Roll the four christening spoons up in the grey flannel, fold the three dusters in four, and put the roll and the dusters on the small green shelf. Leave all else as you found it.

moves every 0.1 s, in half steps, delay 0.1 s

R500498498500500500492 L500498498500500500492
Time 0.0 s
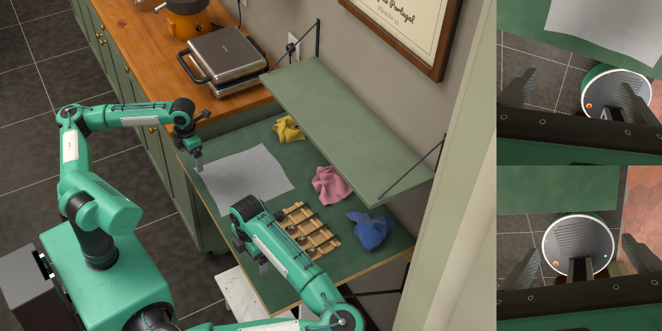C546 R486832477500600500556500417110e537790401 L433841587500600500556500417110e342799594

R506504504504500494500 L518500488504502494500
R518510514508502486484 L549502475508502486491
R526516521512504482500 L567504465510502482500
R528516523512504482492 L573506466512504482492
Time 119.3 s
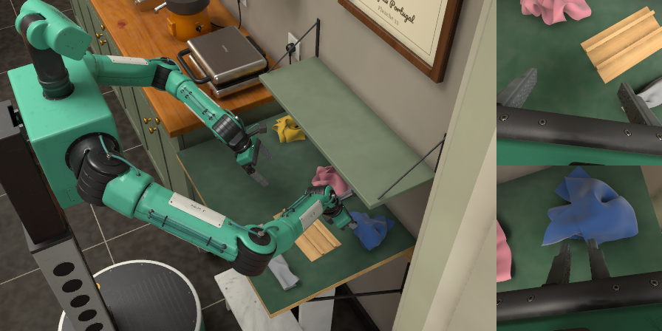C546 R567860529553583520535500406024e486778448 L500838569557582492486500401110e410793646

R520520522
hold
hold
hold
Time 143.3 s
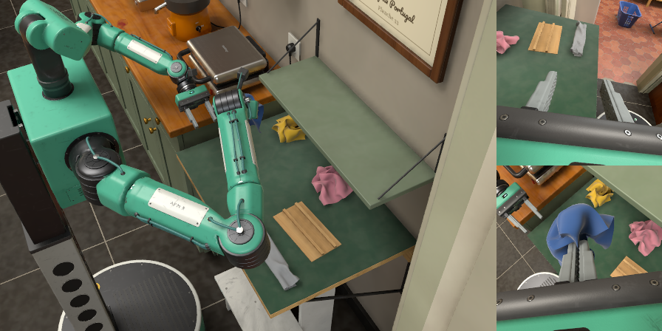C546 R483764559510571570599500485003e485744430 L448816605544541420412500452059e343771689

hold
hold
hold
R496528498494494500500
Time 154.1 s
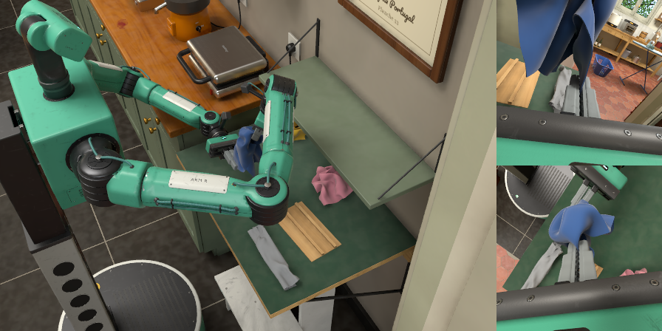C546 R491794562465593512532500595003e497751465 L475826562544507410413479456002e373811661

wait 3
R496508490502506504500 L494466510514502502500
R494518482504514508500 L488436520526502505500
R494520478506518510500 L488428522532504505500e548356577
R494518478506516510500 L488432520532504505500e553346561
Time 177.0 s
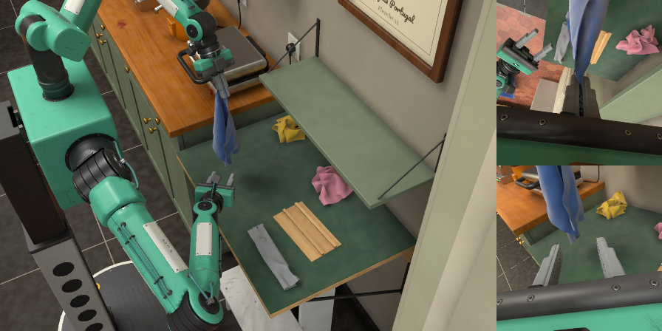C546 R466817545519526595598500480047e455777405 L470768582527588462581501559002e387679653

hold
hold
hold
hold
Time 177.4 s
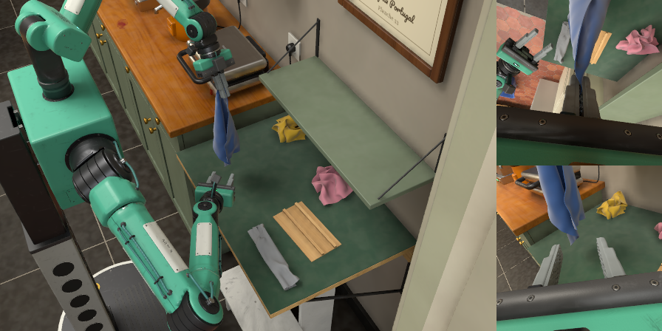C546 R466817545519526595598500480047e455777405 L470768582527588462581501559002e387679653

hold
hold
hold
hold
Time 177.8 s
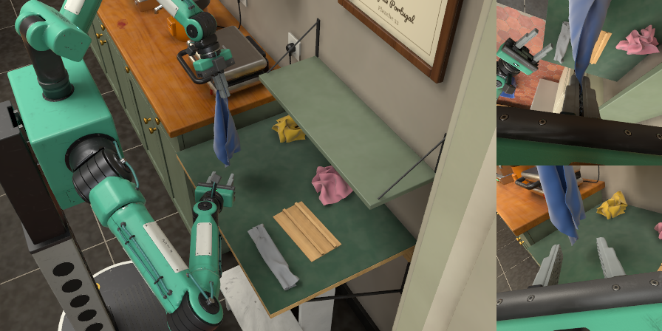C546 R466817545519526595598500480047e455777405 L470768582527588462581501559002e387679653

hold
hold
hold
hold
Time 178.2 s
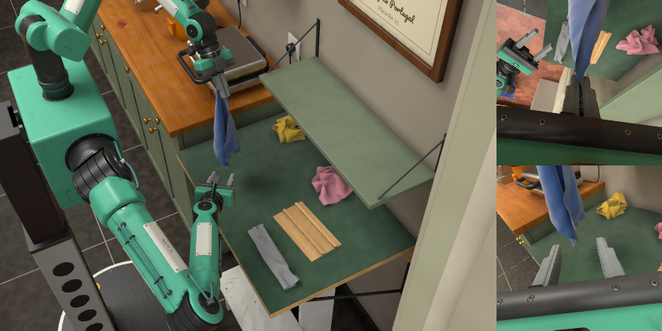C546 R466817545519526595598500480047e455777405 L470768582527588462581501559002e387679653

hold
hold
hold
hold
hold
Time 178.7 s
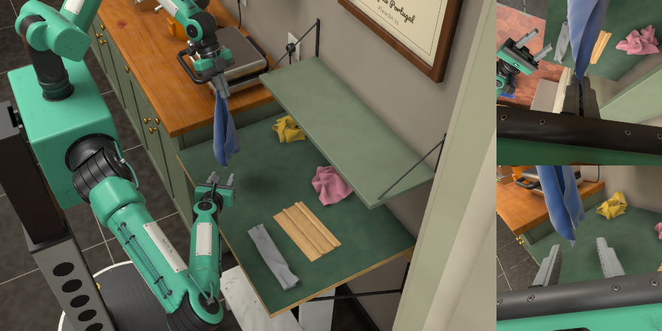C546 R466817545519526595598500480047e455777405 L470768582527588462581501559002e387679653

hold
hold
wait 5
R499504540500500500492
R500510576500500500487
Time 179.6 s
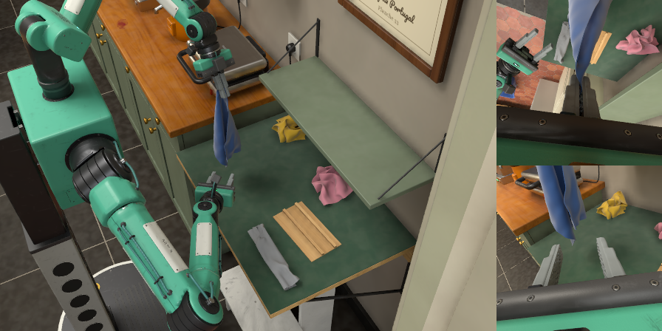C546 R466817546519526595598500480047e455777405 L470768582527588462581501559002e387679653

R502512580
R503512568e553526569
R501510554e547512561
R501508544e539506553
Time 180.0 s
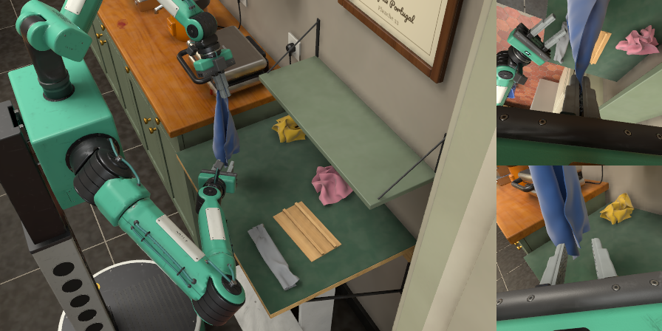C546 R467820563519526595598500480034e467785420 L470769582527588462581501559002e387679653

R503506538
R503506534
R503506526
R502506516
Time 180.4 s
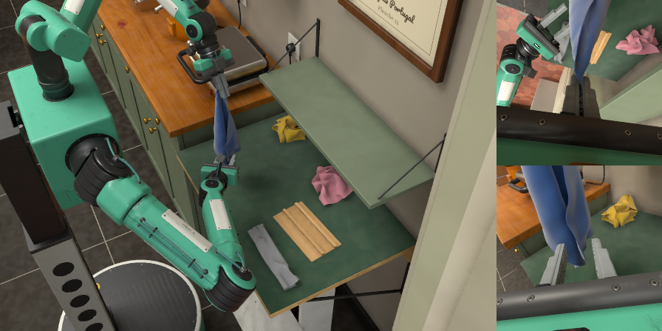C546 R468822571519526595598500480034e473787430 L470768582527588462581501559002e387679653

R500502508
hold
R498498500
hold
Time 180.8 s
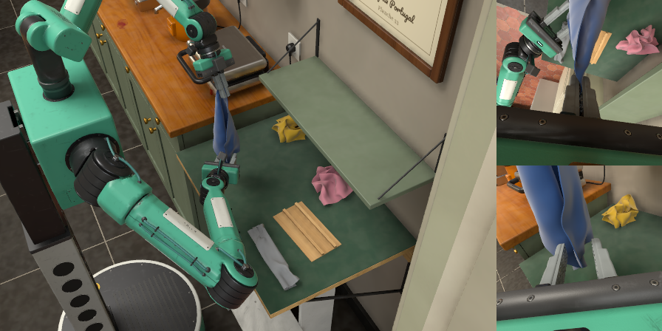C546 R469823572519526595598500480034e474788432 L470768582527588462581501559002e387679653

hold
hold
hold
hold
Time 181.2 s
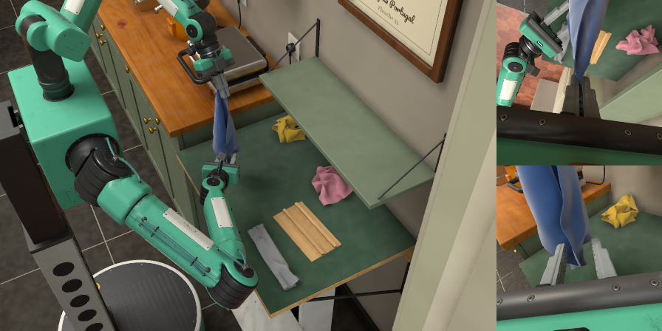C546 R469823572519526595598500480034e474788432 L470768582527588462581501559002e387679653

hold
hold
hold
R498500500500500500483
R498502500500500500466
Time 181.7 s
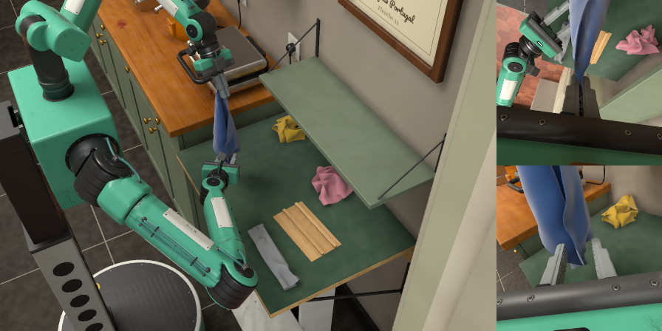C546 R469823572519526595598500480034e474788432 L470768582527588462581501559002e387679653

hold
hold
hold
hold
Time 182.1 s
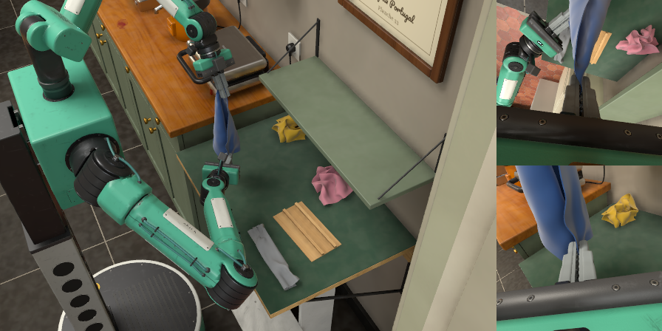C546 R469823572519526595598500480002e474788432 L470768582527588462581501559002e387679653

hold
hold
hold
hold
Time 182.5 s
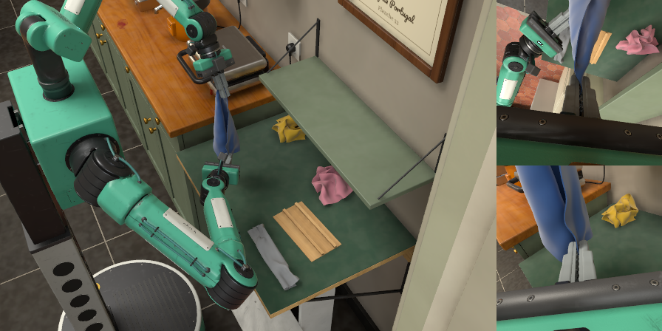C546 R469823572519526595598500480002e474788432 L470768582527588462581501559002e387679653

hold
hold
hold
hold
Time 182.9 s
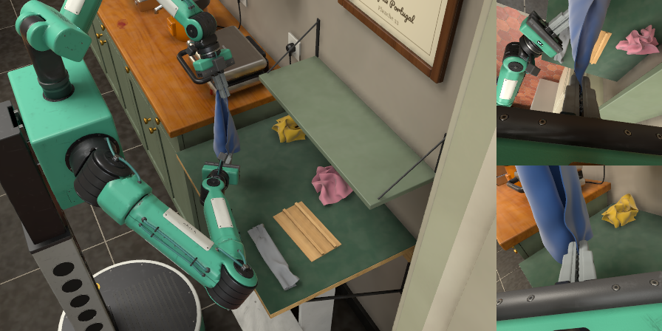C546 R469823572519526595598500480002e474788432 L470768582527588462581501559002e387679653

hold
hold
hold
hold
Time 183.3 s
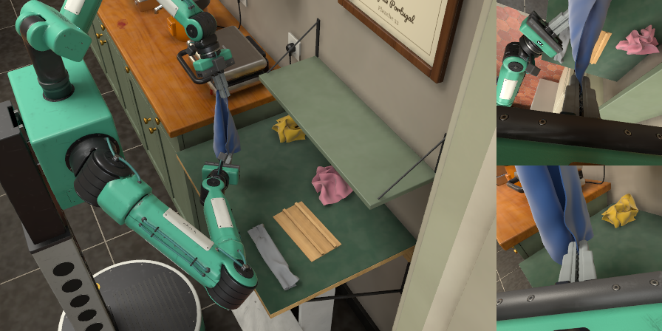C546 R469823572519526595598500480002e474788432 L470768582527588462581501559002e387679653

hold
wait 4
R496500500500498500500 L496500500
R494498498500486500500 L494502500496500498500
R492494494500474498500e516462494 L494504502494500496500
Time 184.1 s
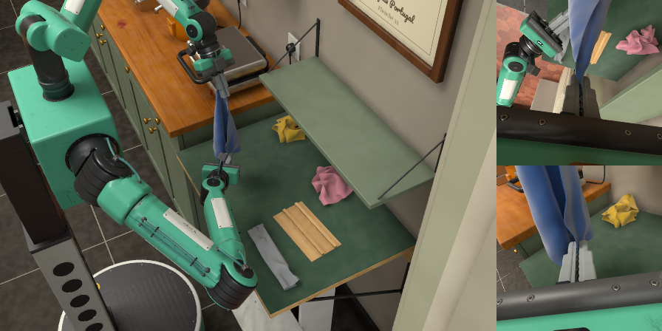C546 R469823572519526595598500481002e474788432 L469768582527588462581501559002e387679653

R492492490498470498500 L492506504492502496500
R492494488498468500500 L490508504492502496500
R492492488500468500500 L488510506492502496500
R494492486498468500500e494498490 L488510506492502494500
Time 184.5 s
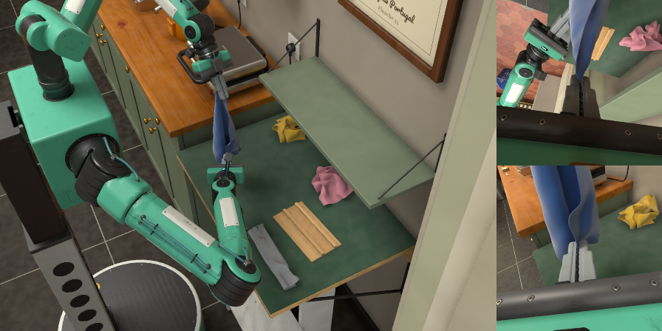C546 R468822570498526596600500502002e476781430 L468770583529585457581501558002e386683658

R496492484498468500500e492504492 L488512506492502494500
R498494482498470500500e492508494 L488512506494502496500
R498492482500470500500e498506500 L486514508494502496500
R498492482498470498500 L484516508492502496500
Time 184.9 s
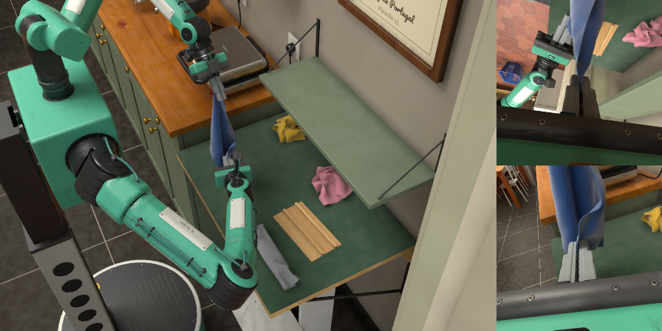C546 R467821567476527593597500525002e475781427 L466773584532582452582501557002e384687663

R500490482492476496500 L484518510490502496500
R502490478484482492500 L484520512488502494500
R503490474476488487500 L480522514486502492500
R505490470472492485500 L478524514486504490500
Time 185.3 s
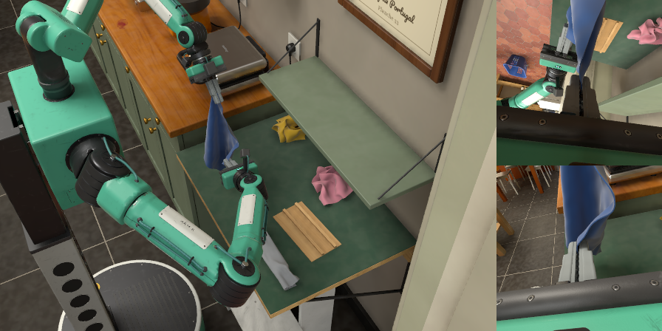C546 R468819562460534585591500542002e477776427 L464777586534577446583502555002e381694670

R507488468472492485500 L476526513486504492500
R507488470472494487500e518438504 L478526514486504492500
R509490474470498485500e518440508 L482526510488504492500
R506488478470500485500e516450514 L484526506488502492500
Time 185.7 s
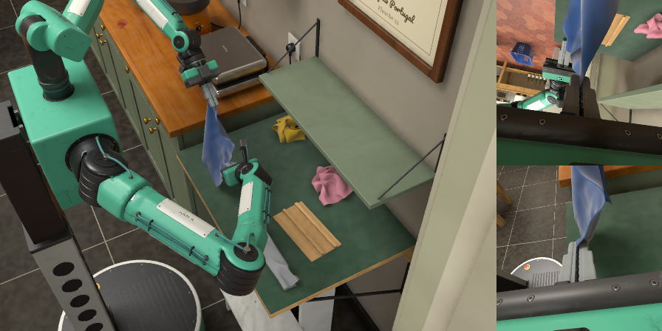C546 R469817556461554574588500547002e481762427 L459783589537568437585502552002e375707679

R504486480472500485500e516452516 L484524504488502494500
R504486482472500485500e516458518 L486524504490504494500
R504486484472502485500 L486526502490504494500
R504486484472502485500 L486526502488502494500
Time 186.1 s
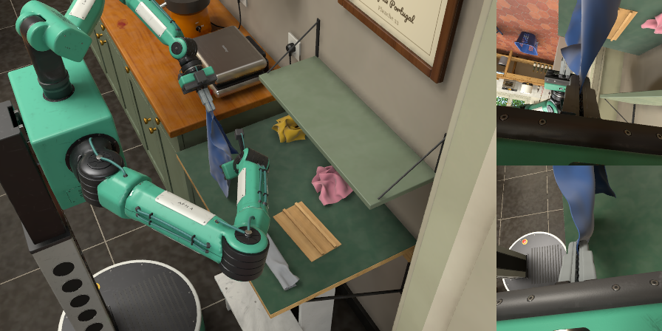C546 R471814551468573561589501547002e484751429 L456789590539561431587502550002e370720685

R504484484472502483500 L486526502488502494500
R504484484472502483500 L486524500490502492500
R502486482472500485500 L486524500488504492500
R502486484472500485500 L486524500488504494500
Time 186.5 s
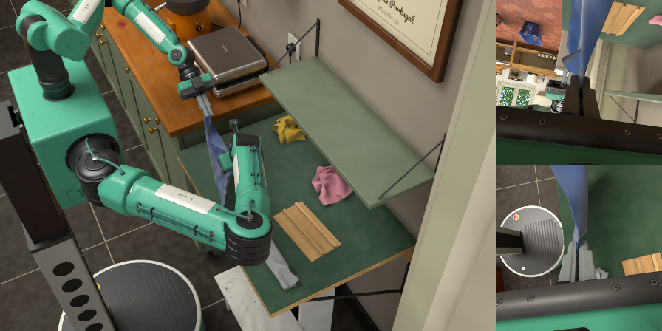C546 R473811548478587544589500545002e486744433 L454795591540553425587501548002e366734689

R504484484472500485500e517462540 L488526498488502494500
R504484482472500485500e515460542 L488526498488502492500
R502484482472500485500 L488526498488504492500
R502484484472500487500 L488524498488504492500
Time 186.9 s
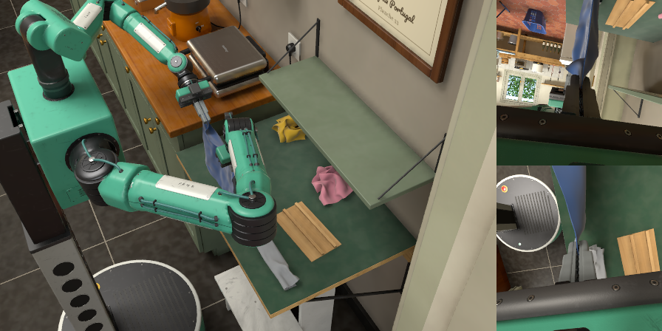C546 R474808544488596525590500544002e490736441 L451801590541544420589501546002e360749691

R500488490482500492500 L492512498492502494500
L496504498
hold
L498498496
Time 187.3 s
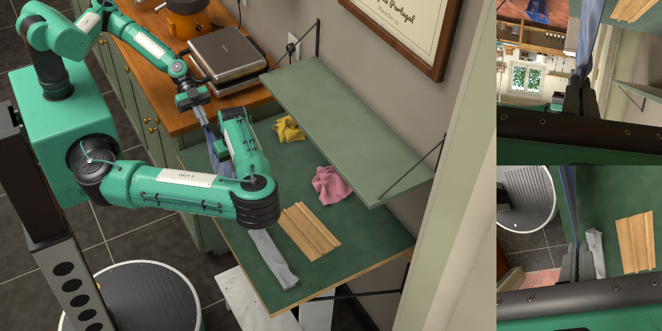C546 R474806543494599512590500544002e491732447 L450805591541537417590500545002e357758690

hold
hold
hold
L500498498
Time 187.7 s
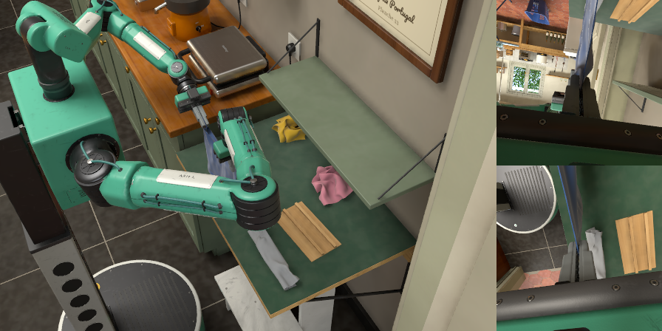C546 R474806542494599512590500544002e491732447 L450805590541537417590500545002e357758690

hold
hold
hold
hold
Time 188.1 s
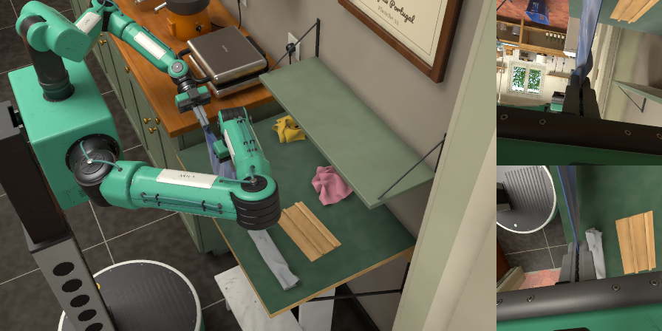C546 R474806542494599512590500544002e491732447 L450805590541537417590500545002e357758690

hold
hold
R496500498 L496500498
R488504496 L486504496502500502500
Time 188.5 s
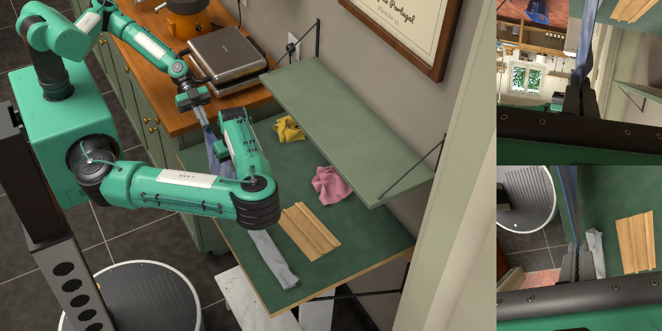C546 R474806542494599512590500544002e491732447 L450805590541537417590500545002e357758690

R478510494 L478510496504500502500
R480514494 L480514498504500502500
R488518496 L486520500504502502500e504494500
R500526500 L498528502506502504500
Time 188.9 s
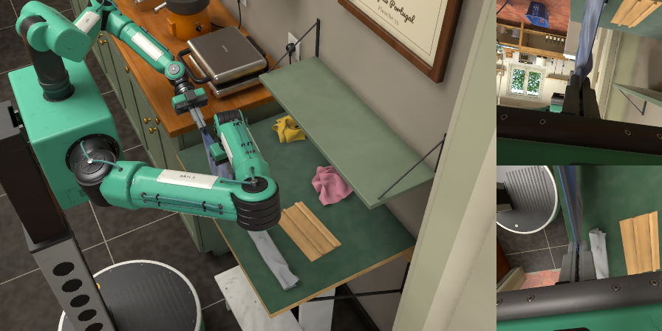C546 R471809542494599512590500544002e492733447 L447807590541540418589500545002e356757691

R510534504 L510534506508500504500
R518538508 L518540510510500504500
R522540510 L522542512510500504500
R526538513 L522540512510502502500
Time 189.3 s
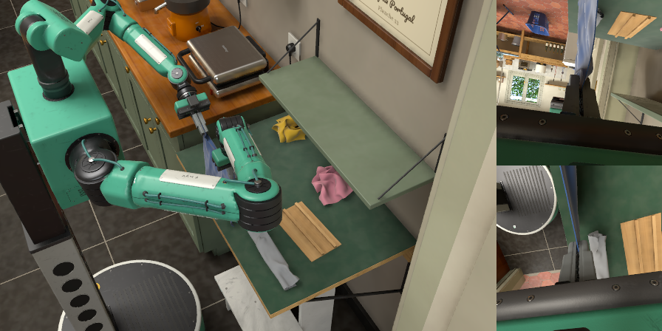C546 R473816543494599512590500544002e493736449 L449815591539545420590501544002e360757690

R526538513 L524538515510502500500
R528536513 L528538517512502500500
R530536515e508512522 L530538519512502500500
R534536515 L532536519512502498500
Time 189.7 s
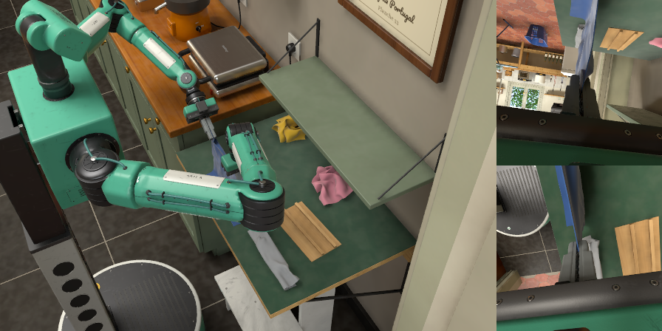C546 R479825546494599512590500545002e494741452 L455824594538551423590498543002e367758688

R534534515 L532536519512504498500
R534532515 L532536521512504500500
R534532517 L534532521510502500500
R536532517502500496500 L534532521510504498500
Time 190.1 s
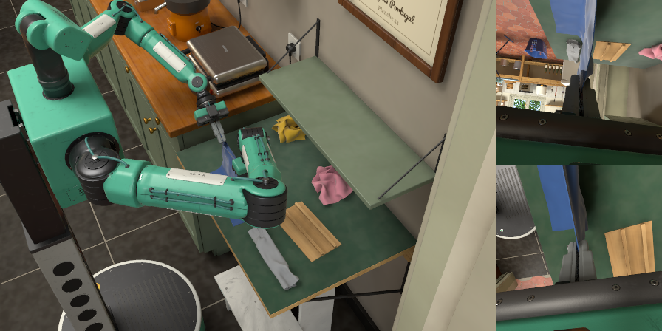C546 R487833550494599512590500544002e495745457 L463832598536557426591495540002e373760686

R538532519504500492500 L536534521512506496500
R542532519504500490500 L540534523512506494500
R544532519504500492500e503514526 L541534525512506494500e536516483
R542530519504500492500 L536532523512508494500e534514483
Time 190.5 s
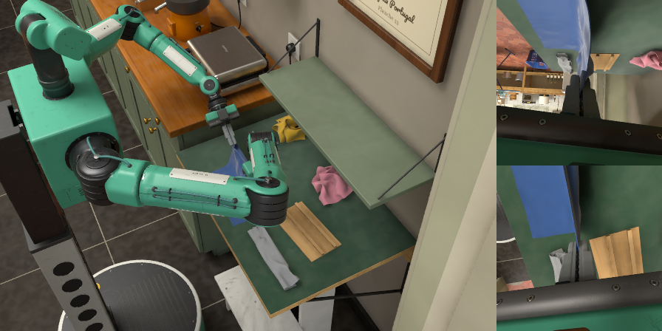C546 R495841554498599514589496545002e496749461 L471840603534561429593490536002e380764683

R538526517504500490500 L534526521512508494500e532512483
R528518511504500490500 L524520517512506494500
R516512506504500490500 L514514510512506494500
R504506500506500488500 L500506504512512490500
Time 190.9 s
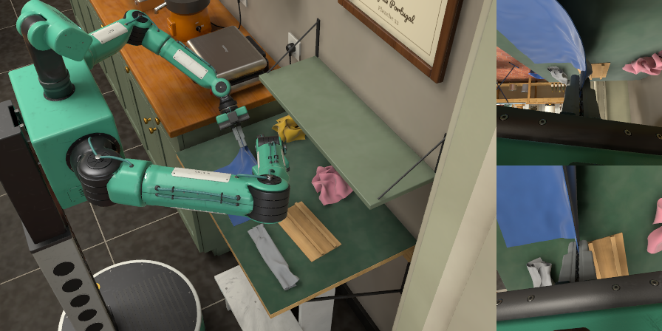C546 R503847558503598518589489545002e497752465 L479846607533565432594483529002e386767680

R492500494506500486500 L490500498512518484500
R482496488506500484500 L480498492514520480500
R476498485506500484500 L472498489514520480500
R472500483506502486500 L468498487512522482500
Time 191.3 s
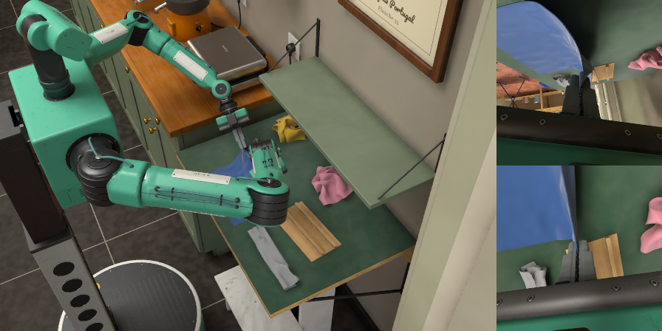C546 R502848558512597522587479544002e496753463 L478848606532568434594471516002e386767679

R472500483508502486500 L468500487512522482500
R472502483508500486500 L470502487512520480500
R472506483506500484500 L470504487512520480500
R472508485506500484500 L470510487510520482500e494502502
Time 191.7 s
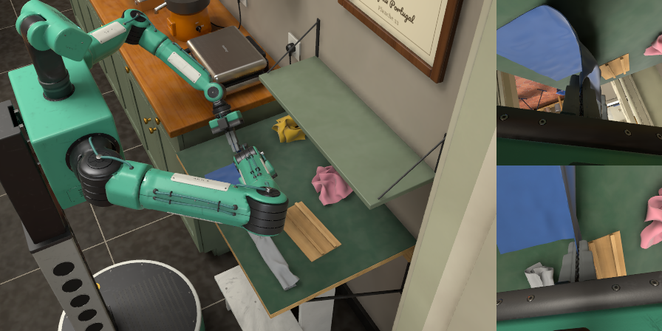C546 R497849555522594527585468542002e495755458 L472848604532570436590457498002e383766681

R470512485508500484500 L468514485510520482500
R470518483508500486500 L468518485510520482500
R470522483508500486500 L468522483510520482500
R470524485508500484500 L466524483510520482500
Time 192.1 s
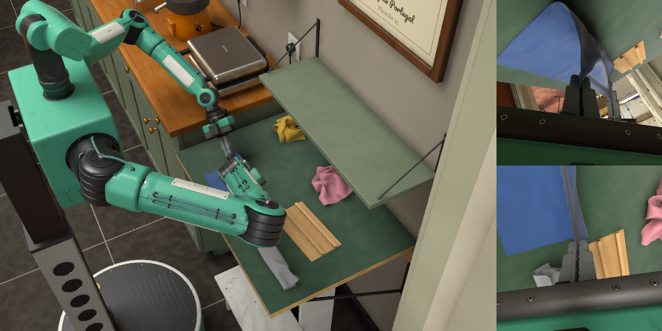C546 R490852552532589532580456540002e493762454 L466852601531570436582446481002e381767681

R468524485506500486500e492532496 L466524483510518484500
R480514490504500492500e496516500 L480514490506512490500
Re498508500
L498498498
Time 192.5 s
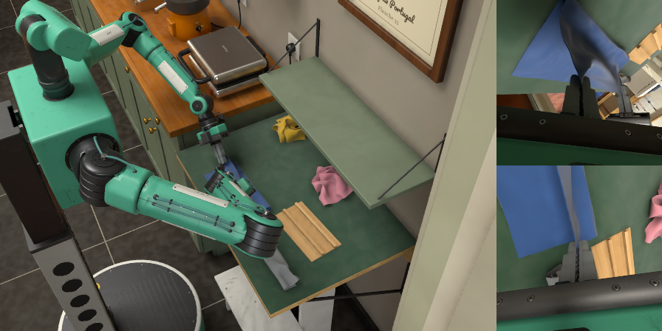C546 R485857549540584536576447538002e491768452 L460857597531571437573439468002e380770681

hold
hold
hold
L498498500
R490506496502500496500 L488506496502504496500
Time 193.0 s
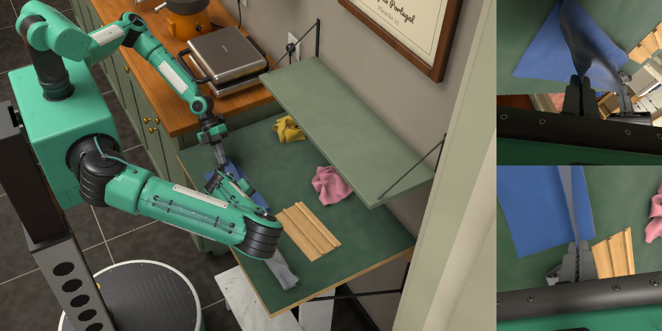C546 R485857549540584536576447538002e491768452 L460857597531571437572439467002e380770681

R474518491504500492500 L470518487506512488500
R464526487506502488500 L460526483508518484500
R464528487506502486500 L458528483508520482500e492516498
R468528489506500488500 L464526485508518484500
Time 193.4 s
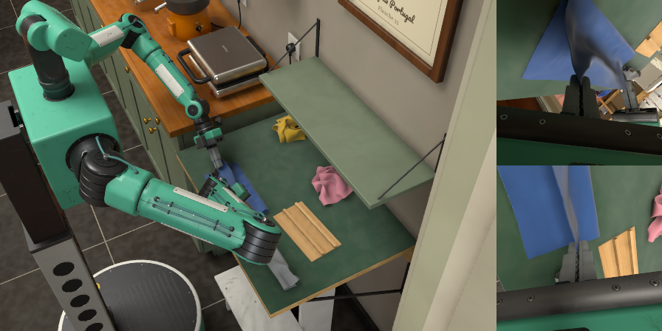C546 R481861547545581538573443536002e489774451 L455861595531571437565436459002e379772682

R474528489506500490500 L470526487506514486500
R476528489504500492500 L476526489506512488500
R480524490504500492500 L480524492506512488500
R484518492504500492500 L484518492504510490500
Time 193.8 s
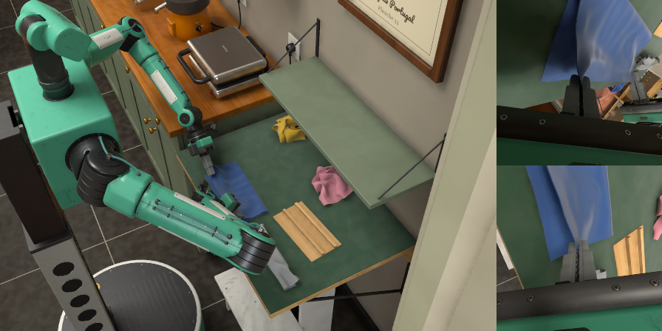C546 R475867545551576541569436534002e486783451 L448867593532571437552432449002e377774681

hold
hold
hold
hold
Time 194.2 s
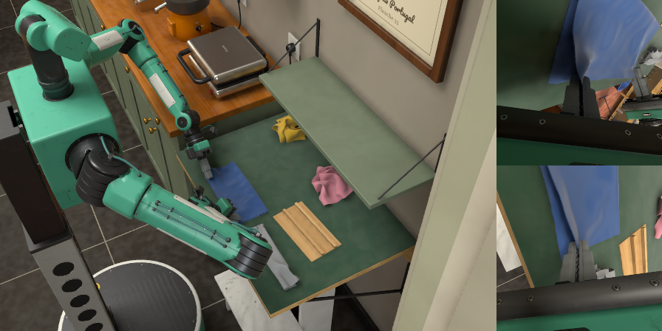C546 R473870544553574542567433533002e484786450 L447869592532571437547431446002e377776681

hold
hold
R500500498
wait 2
R498498500
hold
R498498500500500500510 L498498498500502500510
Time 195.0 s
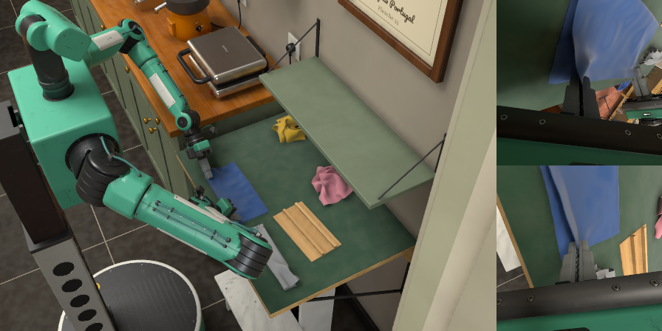C546 R473870544553574542567433533002e484786450 L447869592532571437547431446002e377776681

R498496500500500500507 L498496498500502500507
R498494498500500500507 L496496500500500500509
R498494498e506492504 L496494500
R496492498 L498490500500500500508
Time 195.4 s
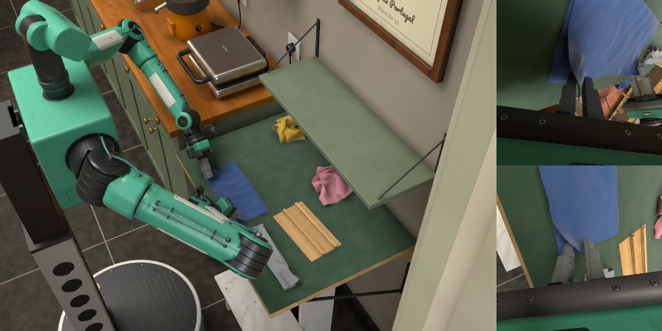C546 R473869544553574542567433533015e484786450 L446869592531571437547431445015e376776681

R494486496 L496486506
R490482490500500500504 L492482512
R482476486 L490476516
R478472484 L488472522
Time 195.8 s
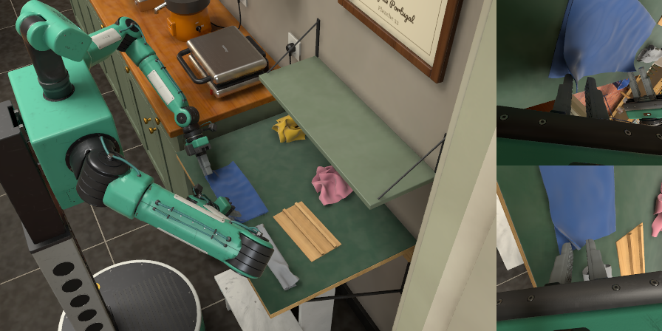C546 R472866542553574542567433533019e485784449 L445866594531571437547431445017e374775682

R478472484 L486474522e476480513
R482476486500498500504 L488478518502500500505e486480510
R490482492496492502500 L492482510506500500500e500478506
R496486498490484506503 L494486504510500500507e516472502
